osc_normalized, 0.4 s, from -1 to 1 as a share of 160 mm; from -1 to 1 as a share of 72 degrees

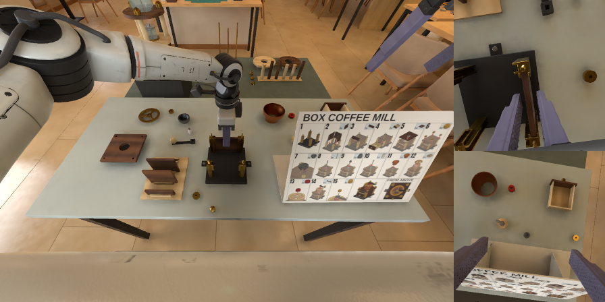R 520 -408 356, 27 0 -96, 0 -100 0, 128. L 521 1 83, 0 1 -100, 100 -1 0, 24. Base. Head 0 54. Camera 143 0 539, 58 0 -81, 0 -100 0

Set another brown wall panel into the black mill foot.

[0.000, 0.000, 0.000, 0.000, 0.000, 0.000, -1.00, -0.003, 0.019, 0.350, 0.000, 0.000, 0.000, 0.63, 0.000, 0.000, 0.000, 0.000, 0.000]
